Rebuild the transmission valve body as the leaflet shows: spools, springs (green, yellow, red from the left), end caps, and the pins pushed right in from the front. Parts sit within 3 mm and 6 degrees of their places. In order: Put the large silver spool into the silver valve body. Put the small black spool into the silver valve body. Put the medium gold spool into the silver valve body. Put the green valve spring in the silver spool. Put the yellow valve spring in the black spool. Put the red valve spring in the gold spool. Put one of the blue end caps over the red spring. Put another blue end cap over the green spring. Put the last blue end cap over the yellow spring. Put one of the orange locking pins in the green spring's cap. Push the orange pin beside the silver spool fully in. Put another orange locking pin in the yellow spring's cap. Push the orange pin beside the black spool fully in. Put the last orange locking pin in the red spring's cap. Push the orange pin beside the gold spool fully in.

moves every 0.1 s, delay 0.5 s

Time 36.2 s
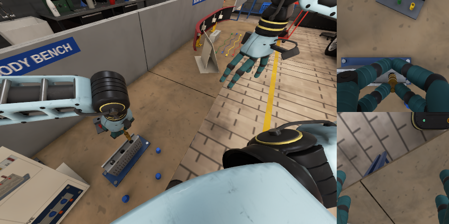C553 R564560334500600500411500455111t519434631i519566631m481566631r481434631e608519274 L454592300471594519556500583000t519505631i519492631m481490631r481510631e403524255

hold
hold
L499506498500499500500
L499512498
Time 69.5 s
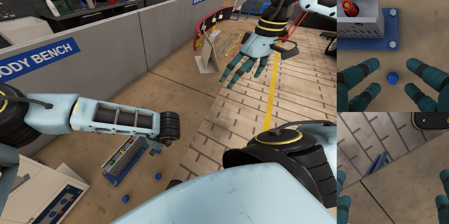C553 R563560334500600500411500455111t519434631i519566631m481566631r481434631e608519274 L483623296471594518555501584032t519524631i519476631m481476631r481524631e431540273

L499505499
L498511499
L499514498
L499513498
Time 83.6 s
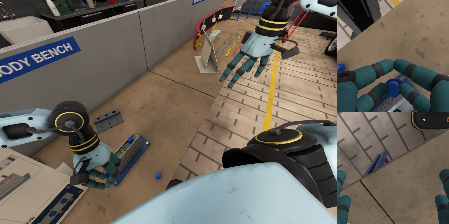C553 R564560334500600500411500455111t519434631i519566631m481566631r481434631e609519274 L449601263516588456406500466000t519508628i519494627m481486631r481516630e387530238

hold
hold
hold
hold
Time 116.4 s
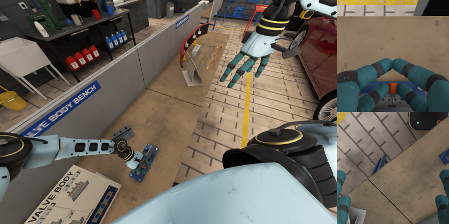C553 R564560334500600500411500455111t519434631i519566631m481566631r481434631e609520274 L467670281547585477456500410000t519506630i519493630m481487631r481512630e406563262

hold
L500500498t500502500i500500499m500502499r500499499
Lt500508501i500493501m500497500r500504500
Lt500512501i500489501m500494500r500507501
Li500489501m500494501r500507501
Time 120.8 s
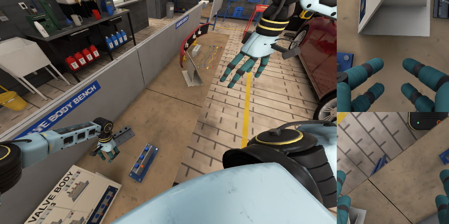C553 R564560334500600500411500455111t519434631i519566631m481566631r481434631e609520273 L410666295485592464411502545022t519519631i519481631m481481631r481519631e400567256

L446512467504541493500
L452513461503541493500e476500450
L458514457502541495500e480501450
L464517458502541497500
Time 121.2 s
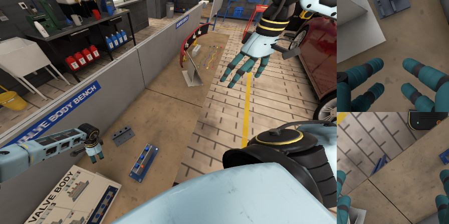C553 R564560334500600500411500455111t519434631i519566631m481566631r481434631e609520273 L389670294477595480441502581022t519519631i519481631m481481631r481519631e390567245

L469520461502540499500
L476521469501536500500e496509472
L481520476501530501500
L488514486501520501500
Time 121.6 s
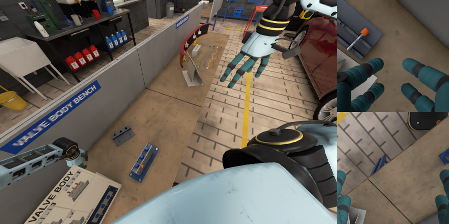C553 R564560334500600500411500455111t519434631i519566631m481566631r481434631e609520274 L372675284480598495485502599022t519519631i519481631m481481631r481519631e381567229

hold
hold
hold
hold
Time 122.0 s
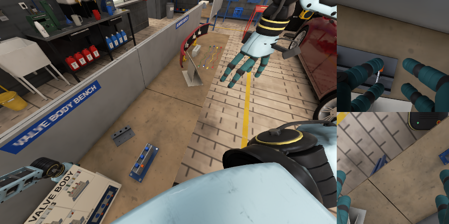C553 R564560334500600500411500455111t519434631i519566631m481566631r481434631e609520274 L361682271482598506533500594022t519519631i519481631m481481631r481519631e379570219

hold
hold
L500510499500500501500
L500520499
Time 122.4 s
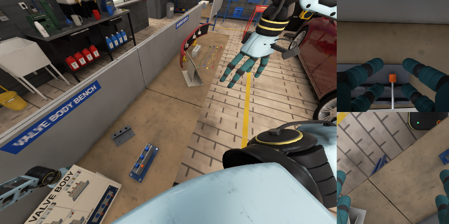C553 R564560334500600500411500455111t519434631i519566631m481566631r481434631e609520274 L359684270482598509542500591022t519519631i519481631m481481631r481519631e379571218

L500526499
L501524500
L501516499
hold
L500501499
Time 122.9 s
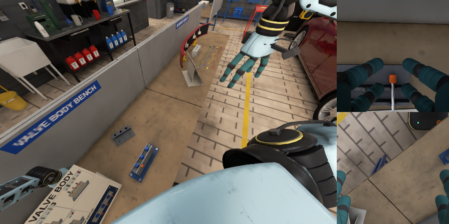C553 R564560334500600500411500455111t519434631i519566631m481566631r481434631e609520274 L359687270481598508542500591022t519519631i519481631m481481631r481519631e380573219

hold
hold
hold
Lt500494500i500505500m500504500r500496500
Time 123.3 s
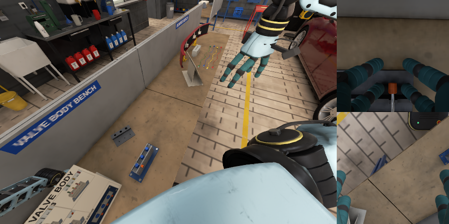C553 R564560334500600500411500455111t519434631i519566631m481566631r481434631e609520274 L359693270481598508542500591022t519519631i519481631m481481631r481519631e382577222

hold
Lt500494500i500505500m500505500r500496500
Lt500494500i500505500m500505500r500495500
Lt500494500i500505500
Lt500494500i500505500m500504500r500496500
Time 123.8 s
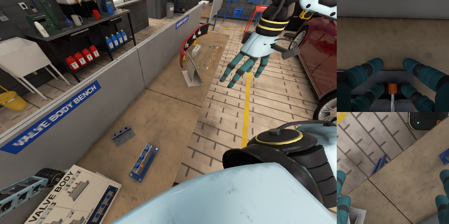C553 R564560334500600500411500455111t519434631i519566631m481566631r481434631e609520274 L359693270481598508542500591021t519519631i519481631m481481631r481519631e382577222

Lt500494500i500505500m500505500r500496500
Li500505500m500502500r500498500
Li500505500m500499500r500501500
Lt500497499i500503499m500504499r500496499
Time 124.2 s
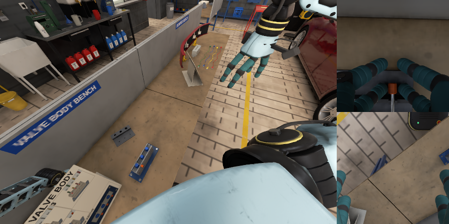C553 R564560334500600500411500455111t519434631i519566631m481566631r481434631e609520274 L359693270481598508542500591007t519510631i519488631m481486631r481514631e382577222

Lt500494496i500508495m500510496r500490496
Lt500496498i500504497m500506498r500494498
hold
hold
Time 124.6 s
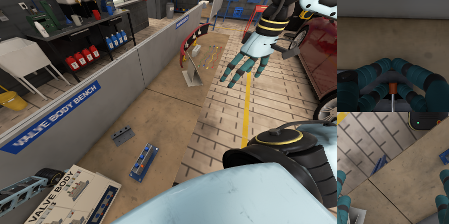C553 R564560334500600500411500455111t519434631i519566631m481566631r481434631e609520274 L359693270481598508542500591000t519506632i519492632m481488631r481513631e382577222

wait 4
L500490499500499500500t500498498i500504498
L502480499500496500500
L506474502499485498500
L513474507499473495500t500498499
L520475516499464495500
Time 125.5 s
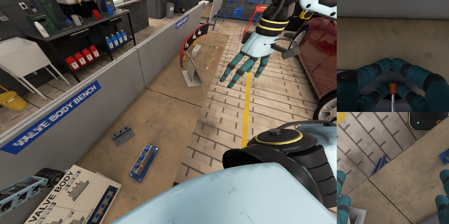C553 R564560334500600500411500455111t519434631i519566631m481566631r481434631e609520274 L359693270481598508542500591000t519505631i519492631m481489631r481512631e382577222

L526474526499460496500i500503499
L533474536499458499500e506494529
L540474542498458501500
L547477542498459504500
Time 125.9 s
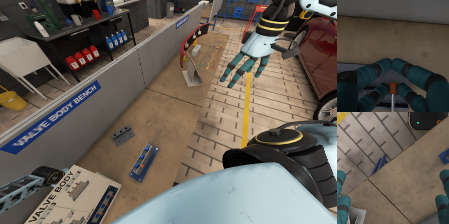C553 R564560334500600500411500455111t519434631i519566631m481566631r481434631e609520274 L361686271482598505528500596000t519505630i519492630m481489631r481512631e381573220

L552480540497459506500
L558483535496460507500
L562485529495460507500
L565487522494460506500
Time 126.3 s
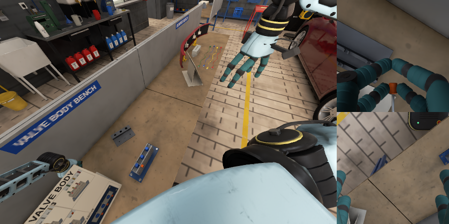C553 R564560334500600500410500455111t519434631i519566631m481566631r481434631e609520274 L371678281484599496481501598000t519505630i519492630m481489631r481512631e382571227

L566488516494460505500
L567488510494460504500
L568487504494460504500
L567487499494460503500
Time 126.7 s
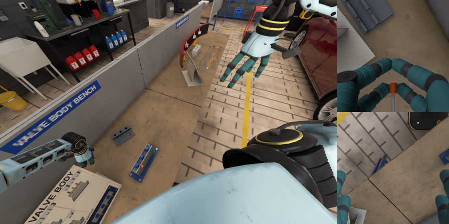C553 R564560334500600500411500455111t519434631i519566631m481566631r481434631e609520274 L389671293482597484438501579000t519505630i519492630m481489631r481512631e389572241

L567487494494460501500e519504515
L566486491495460500500
L565486489495459500500
L566486488495459499500
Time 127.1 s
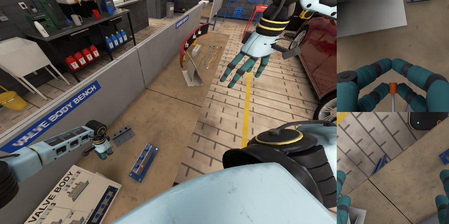C553 R564560334500600500411500455111t519434631i519566631m481566631r481434631e609520273 L412667298487594470409501542000t519505630i519492630m481489631r481512631e399575252

L565487487495459498500
L565488487495459497500
L563490486495459497500
L554494488496465497500
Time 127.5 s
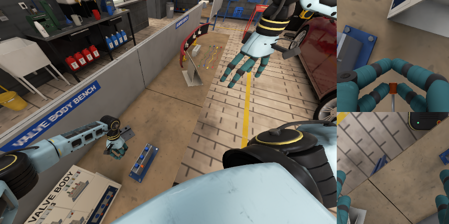C553 R564560334500600500411500455111t519434631i519566631m481566631r481434631e609520273 L435663296501592461400500497000t519505630i519492630m481489631r481512631e404576256

L542499491497472497500
L534503493498478496500e502494505
L535503492498482495500e510461525
L532512493498478496500e521446536
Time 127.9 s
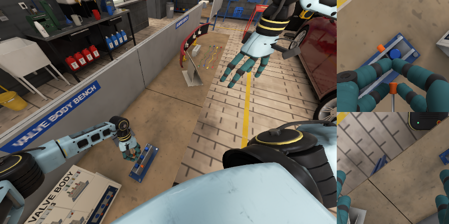C553 R564560334500600500411500455111t519434631i519566631m481566631r481434631e609520274 L457659292521590461413500451000t519505630i519492630m481489631r481512631e405578256

L531524494498473496500e529454534
Re499497500 L522531498498473497500e527478523
L511530501499479497500e519499510
L501522502500487498500e510508503
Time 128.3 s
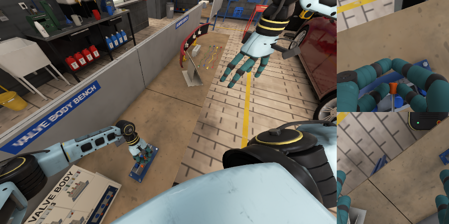C553 R564560334500600500411500455111t519434631i519566631m481566631r481434631e609520274 L472659289535587466430500429000t519505630i519492630m481489631r481512631e406577258

Le502508499
L497505500
hold
hold
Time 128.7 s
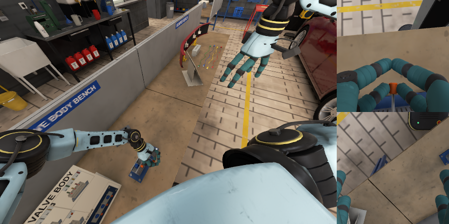C553 R564560334500600499411500455111t519434631i519566631m481566631r481434631e608519273 L482668288547584475454499411000t519505630i519492630m481489631r481512631e415566267

hold
hold
hold
L498499500501500501500
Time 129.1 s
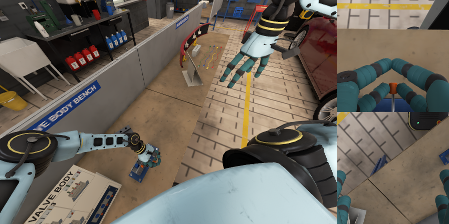C553 R564560334500600500411500455111t519434631i519566631m481566631r481434631e609519273 L482670289549584477457500410000t519505630i519492630m481489631r481512631e416568267

L496499500501500503500
L496499501
L495499501
L495500501
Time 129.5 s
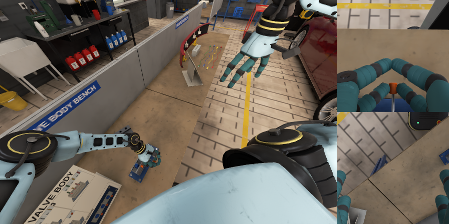C553 R564560334500600500411500455111t519434631i519566631m481566631r481434631e608519273 L481670289549584477457500410000t519505630i519492630m481489631r481512631e415568266

L494500501
hold
hold
hold
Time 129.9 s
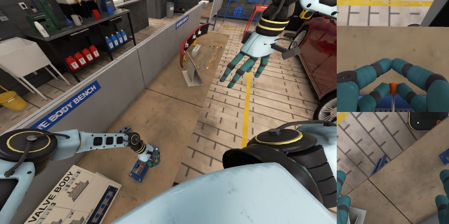C553 R564560334500600500411500455111t519434631i519566631m481566631r481434631e609519273 L480670289546586478457500410000t519505630i519492630m481489631r481512631e416566267

hold
L494499501
L488499504
L484499506
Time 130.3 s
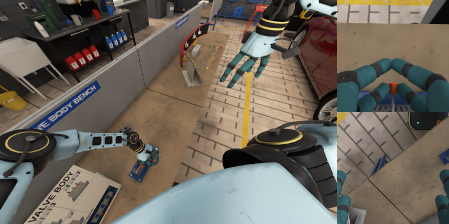C553 R564560334500600500411500455111t519434631i519566631m481566631r481434631e609519273 L479670290546586478457500410000t519505630i519492630m481489631r481512631e416567267

L484500506
L486500506
L488500505
hold
hold
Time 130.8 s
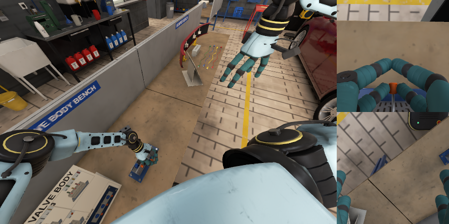C553 R564560334500600500411500455111t519434631i519566631m481566631r481434631e608519273 L476670291546586478457500410000t519505630i519492630m481489631r481512631e414567266

hold
L499499499
hold
hold
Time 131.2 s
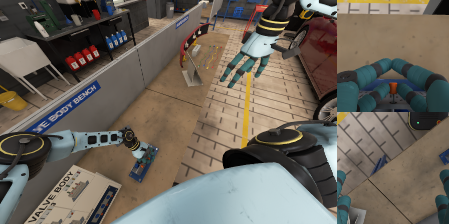C553 R564560334500600500411500455111t519434631i519566631m481566631r481434631e609519273 L472670293547586478457500410000t519505630i519492630m481489631r481512631e413567265

hold
Lt500500499i500502499m500504499r500496499
Lt500506500i500496500m500499499r500500499
Lt500513501i500490501m500494500r500505500
Lt500514501i500488501m500493500r500506500
Lm500493500r500506500
Lt500504500i500495500m500496500
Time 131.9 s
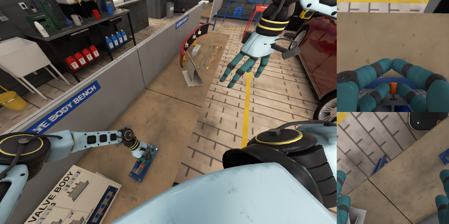C553 R564560334500600500411500455111t519434631i519566631m481566631r481434631e609519273 L472670294546586478457500410000t519505630i519492630m481489631r481512631e413567265

hold
Lt500499500i500501500
Li500501500
hold
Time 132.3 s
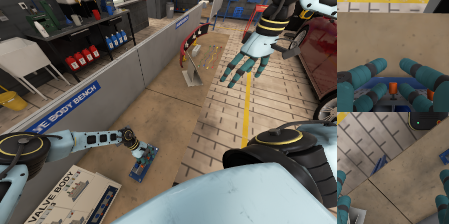C553 R564560334500600500411500455111t519434631i519566631m481566631r481434631e609519273 L472670294546586478457500410021t519519631i519482631m481483631r481517631e413567265

hold
L507500495
L513501490
L511501484
L504500480
L496500484
L491500490
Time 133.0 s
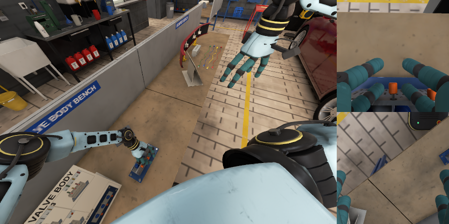C553 R564560334500600500411500455111t519434631i519566631m481566631r481434631e609519273 L472670293546586478457500410022t519519631i519481631m481481631r481519631e413567265

L490500497
L491499501
L494499501
hold
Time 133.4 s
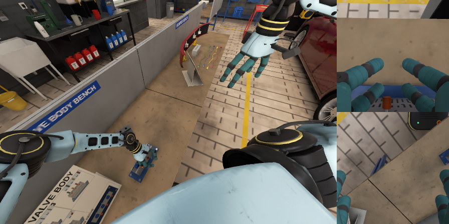C553 R564560334500600500411500455111t519434631i519566631m481566631r481434631e608519273 L474671288546586478457500410022t519519631i519481631m481481631r481519631e412566265

hold
hold
hold
Lm500501500
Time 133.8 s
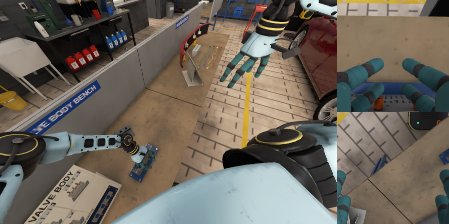C553 R564560334500600500411500455111t519434631i519566631m481566631r481434631e609519273 L472671288546586478457500410022t519519631i519481631m481481631r481519631e411566265

hold
L501494498501501500500
L504484495501504500500
L498471494501510500500m500501500
L486459494500520500500
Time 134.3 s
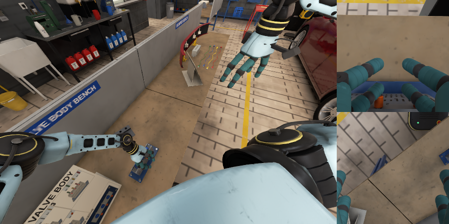C553 R564560334500600500411500455111t519434631i519566631m481566631r481434631e608519273 L472670288546586478457500410022t519519631i519481631m481480631r481519631e410566264

L467458498500529501500
L451468503500536501500
L440482507500538501500m500499500e490499493
L435494510500538500500e490517492
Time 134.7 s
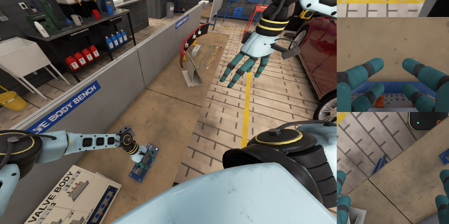C553 R564560334500600500410500455111t519434631i519566631m481566631r481434631e609519273 L472666287545586476453500412022t519519631i519481631m481481631r481519631e410562265

L432501511500538500500e493523493
L431505511500538501500e496523493
L431506510501537501500e500517497
L432507509501537501500e502514498
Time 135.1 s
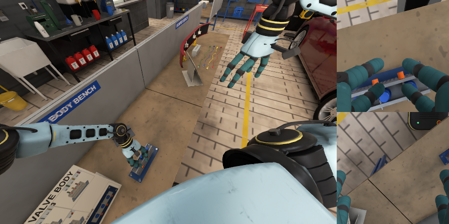C553 R564560334500600500411500455111t519434631i519566631m481566631r481434631e608519273 L458655288533587463425501434021t519519631i519481631m481481631r481520631e406555264

L432507507502537501500e499512497
L432507506502538501500e497511495
L431509502503538501500
L431509499503538501500e487505487
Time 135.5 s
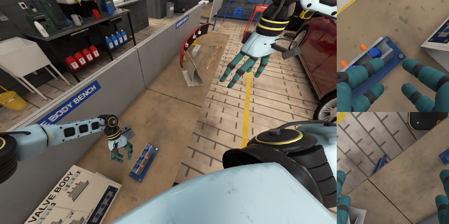C553 R564560334500600500410500455111t519434631i519566631m481566631r481434631e609519273 L436656292515587453404502472021t519519631i519481631m481481631r481520631e404562261

L431510494504539500500
L432511488505539499500e473501474
L433513481505540498500e468500466
L436514473505540497500
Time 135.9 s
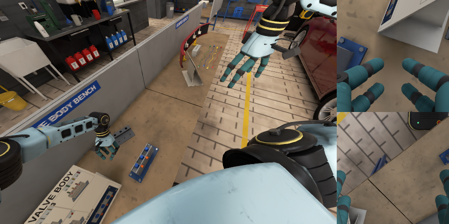C553 R564560334500600500411500455111t519434631i519566631m481566631r481434631e609519273 L413658295495588453401502515021t519519631i519481631m481481631r481520631e402565259

L439516466505540496500e464498450
L443517459505541495500e465498444
L449518453505541494500e468501436
L455517448504541493500e473501432
